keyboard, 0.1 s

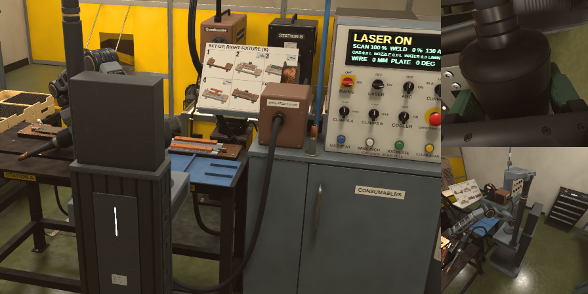R -518 719 1907, 43 87 -24, -22 -16 -96, 72. Base. Camera 870, 1 37 93, 100 -2 0

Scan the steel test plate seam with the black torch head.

> a13 f13 s1 i1 e1 j3 x17
